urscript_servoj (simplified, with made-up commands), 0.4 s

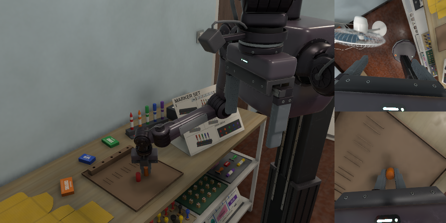R joints -2 8 -6 81 30 -83 86, 410 -322 835, -8 -21 -97, -94 34 0, 20. L joints -2 144 19 105 -84 55 119, 397 346 1416, 0 0 -100, 0 -100 0, 110. Torso joints 922. Base. Camera 670 701 1647, -30 -84 -44, -94 34 -1
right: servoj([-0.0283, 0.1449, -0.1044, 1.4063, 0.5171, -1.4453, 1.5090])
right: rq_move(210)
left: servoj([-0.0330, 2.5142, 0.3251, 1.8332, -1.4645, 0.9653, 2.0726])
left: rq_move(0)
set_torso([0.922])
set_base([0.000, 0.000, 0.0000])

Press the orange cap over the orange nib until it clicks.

right: servoj([-0.0536, 0.2220, -0.0561, 1.5615, 0.5527, -1.6005, 1.4812])
right: rq_move(254)
left: servoj([-0.0332, 2.5146, 0.3259, 1.8336, -1.4646, 0.9655, 2.0735])
set_base([0.000, 0.000, -0.0003])
